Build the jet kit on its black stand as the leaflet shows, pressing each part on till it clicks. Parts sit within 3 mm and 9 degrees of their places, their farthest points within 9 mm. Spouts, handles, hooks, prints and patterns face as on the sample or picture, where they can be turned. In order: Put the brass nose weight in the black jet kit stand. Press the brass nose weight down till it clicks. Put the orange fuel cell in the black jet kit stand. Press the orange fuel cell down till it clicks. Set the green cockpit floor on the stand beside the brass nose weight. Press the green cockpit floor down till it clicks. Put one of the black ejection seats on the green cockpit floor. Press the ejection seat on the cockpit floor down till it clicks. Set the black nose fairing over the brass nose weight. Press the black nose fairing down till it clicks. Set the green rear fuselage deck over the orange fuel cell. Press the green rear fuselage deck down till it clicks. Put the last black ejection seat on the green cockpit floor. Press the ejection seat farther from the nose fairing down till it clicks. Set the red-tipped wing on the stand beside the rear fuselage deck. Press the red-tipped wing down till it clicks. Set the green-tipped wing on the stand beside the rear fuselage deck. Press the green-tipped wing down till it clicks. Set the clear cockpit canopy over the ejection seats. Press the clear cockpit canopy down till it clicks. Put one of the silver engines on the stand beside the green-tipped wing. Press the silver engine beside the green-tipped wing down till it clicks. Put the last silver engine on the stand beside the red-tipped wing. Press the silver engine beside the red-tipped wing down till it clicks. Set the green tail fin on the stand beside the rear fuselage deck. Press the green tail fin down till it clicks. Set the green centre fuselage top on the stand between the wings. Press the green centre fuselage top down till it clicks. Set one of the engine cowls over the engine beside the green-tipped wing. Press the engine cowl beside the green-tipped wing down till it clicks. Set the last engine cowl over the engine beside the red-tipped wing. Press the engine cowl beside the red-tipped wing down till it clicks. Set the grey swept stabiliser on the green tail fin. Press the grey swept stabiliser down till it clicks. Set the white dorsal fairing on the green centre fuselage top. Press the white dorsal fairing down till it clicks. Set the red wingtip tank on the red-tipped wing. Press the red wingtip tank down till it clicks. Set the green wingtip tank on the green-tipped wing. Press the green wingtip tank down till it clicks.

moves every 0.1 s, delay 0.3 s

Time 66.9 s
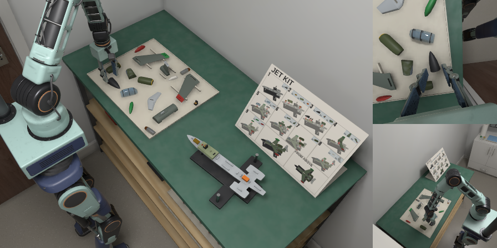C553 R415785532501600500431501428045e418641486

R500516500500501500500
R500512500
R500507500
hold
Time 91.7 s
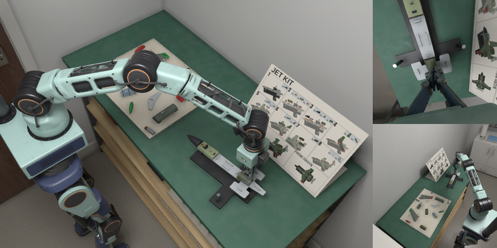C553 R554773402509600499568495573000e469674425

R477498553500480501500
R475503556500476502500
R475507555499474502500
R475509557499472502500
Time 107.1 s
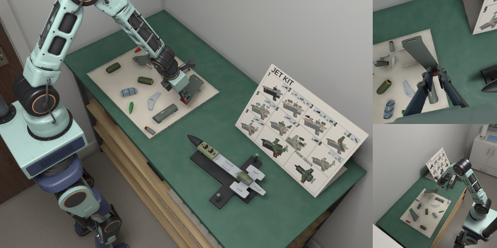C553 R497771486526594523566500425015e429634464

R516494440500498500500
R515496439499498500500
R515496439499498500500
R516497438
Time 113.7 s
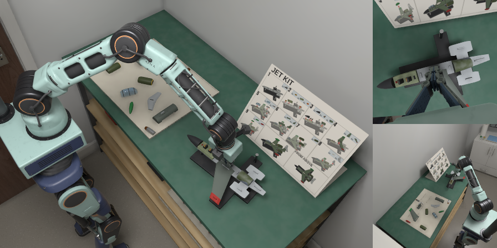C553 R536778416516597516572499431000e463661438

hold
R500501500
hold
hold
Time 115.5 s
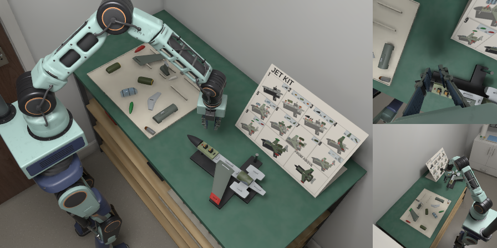C553 R520770455503598518599500487025e451648454

R477506557498462499500
R477506557498462499500
R477506557498462498500
R478506557499462498500
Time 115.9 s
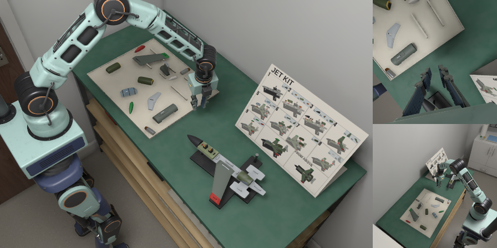C553 R510772481494599512590500543025e446649465

R478506557499462498500
R477506558499462497500
R477507559500463497500
R476507560501463497500
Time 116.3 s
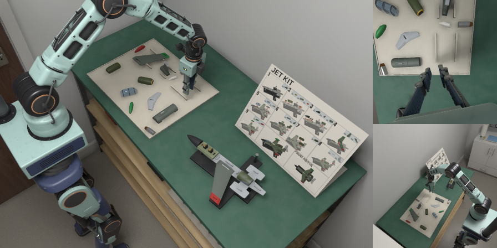C553 R500775506492600505552500585025e442652476

R476507561501465498500
R476506561501467498500
R477506560501470497500
R477506559501473498500
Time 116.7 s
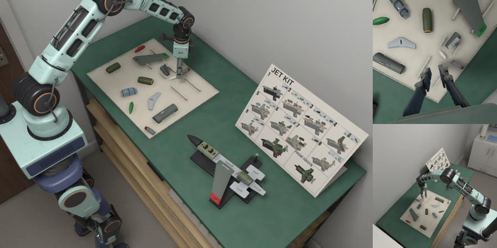C553 R490778532495600500497500600025e438658487

R478506555502477499500
R481506548502482499500
R486504536501488499500
R491503523501493499500
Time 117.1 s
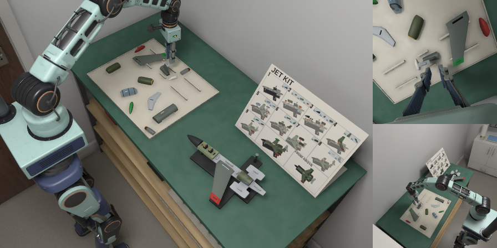C553 R480780559499600498452501588025e434670499

R496501511
R499500503501499500500
R500500500
hold
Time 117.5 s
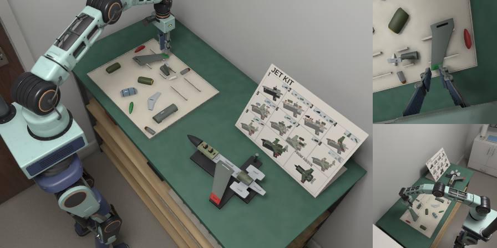C553 R473782575500600499435501576025e431681506

hold
hold
R500505500
R501511500
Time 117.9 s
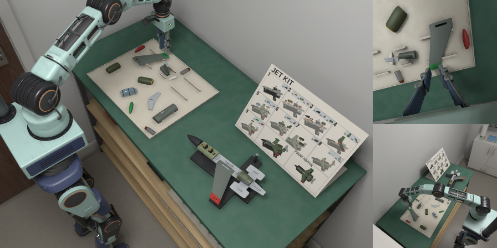C553 R473782576500600500435500576025e430681506

R501515500
R501516500
R500512500
R500507500
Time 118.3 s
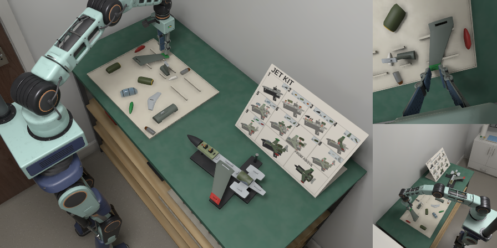C553 R473785576500600500435500576025e431683506

R500502500
hold
hold
hold
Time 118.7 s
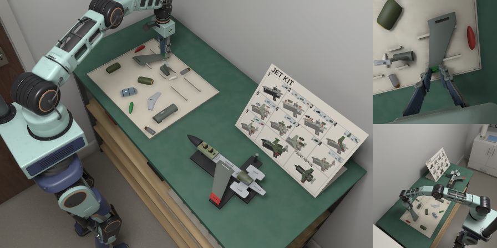C553 R473789576500600500435500576025e431686507

R500501500500500500488
hold
hold
hold
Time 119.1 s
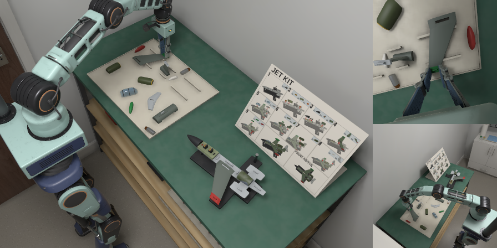C553 R473789576500600500435500576025e431686507

R500500500
R500498500
R500495500
R500488500
R501481498
R506470491
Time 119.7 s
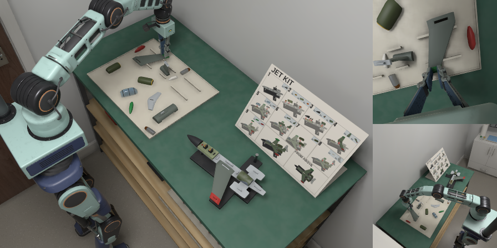C553 R473789575500600500435500576015e431686507

R512461481
R521460467500499500500
R528468456
R532477450
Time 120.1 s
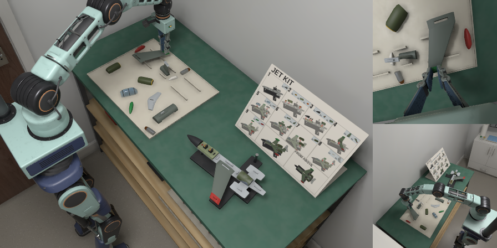C553 R474781574500600500435500576015e431679505

R534483447499499501500
R534489446499498501500
R535493446499498500500
R535495445
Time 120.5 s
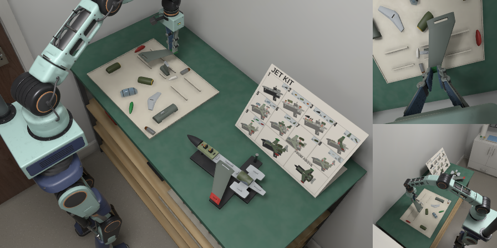C553 R485767556501600501434500575015e435662493

R534496446500498500500
R535499445
R535500445500498500500
R535501444499498500500
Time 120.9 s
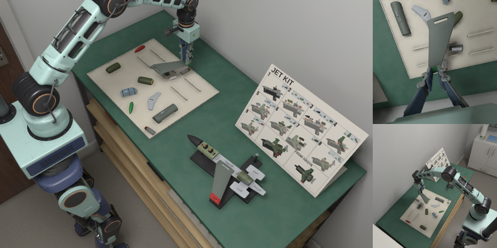C553 R500763533500600500432500573015e441655480

R534501446
R534501445499499500500
R534501446
R536501445500498499500
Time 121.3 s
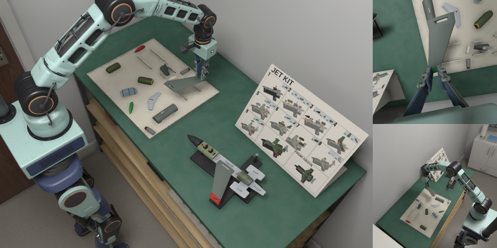C553 R515763508500600500430500571015e449653468

R535502445
R534502445500499500500
R535502445499499500500
R533502449
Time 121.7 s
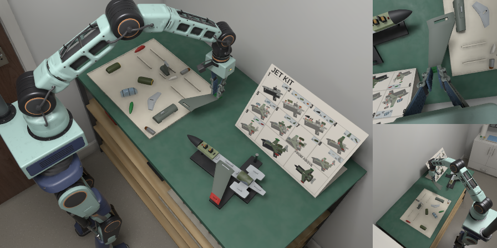C553 R531763485500600500428500570015e456657457

R528501457
R521500467500499499500
R514501478
R506501490
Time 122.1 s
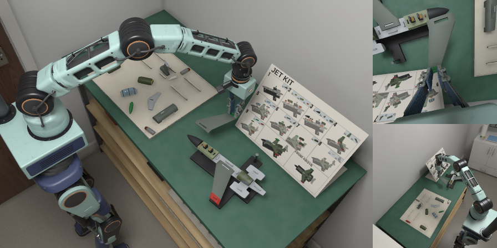C553 R545764461500600500427500569015e464666446

R502500498
hold
hold
R500500500
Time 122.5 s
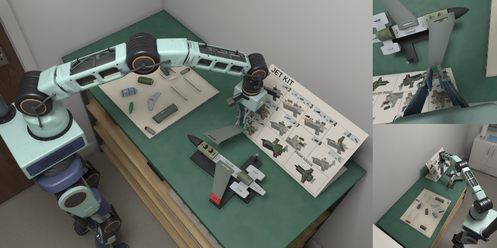C553 R552764451500600500427500568015e468672440

B500496500
B500490500
B500482500
B500475500
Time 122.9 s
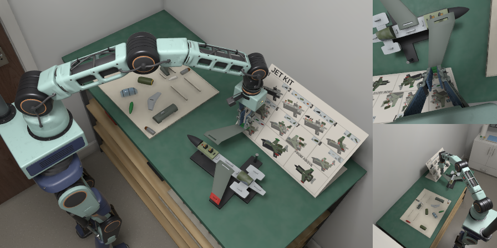C553 R552764451500600500427501568015e468672441

B500470500
B500468500
B500469500
B500472500
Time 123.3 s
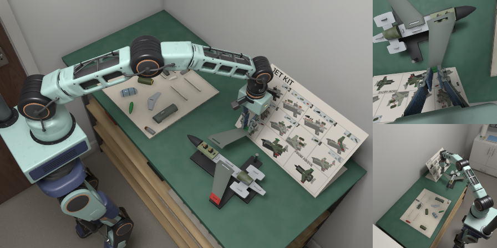C553 R556764445501600499427501568015e472672435

B500476500
B501483500
B501490500
hold
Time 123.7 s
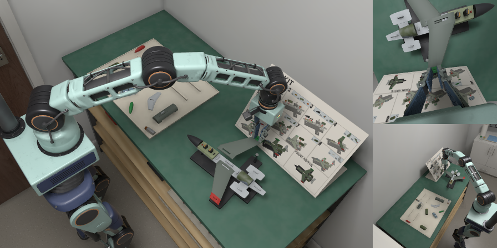C553 R565764435500600500427501568015e481672425

hold
hold
hold
hold
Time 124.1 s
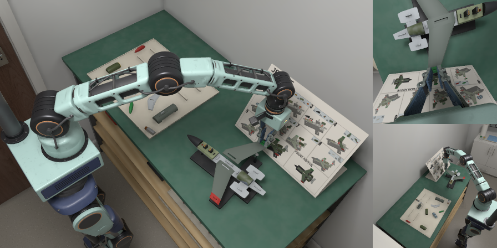C553 R568764431500600500427500568015e484672421

R500502500
R500505500
R500512500
R499518500
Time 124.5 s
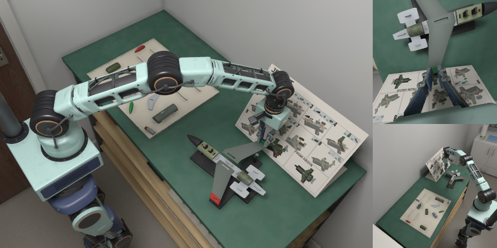C553 R568764431500600500427501568015e484672421

R499519500
R500515500
R500508500
hold
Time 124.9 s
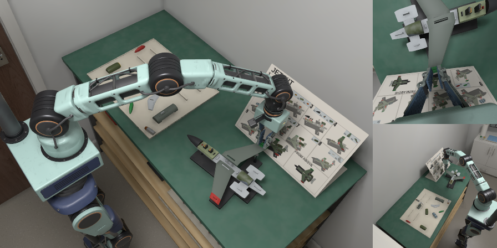C553 R568769431500600500427501568015e485674421

hold
hold
hold
R500503501
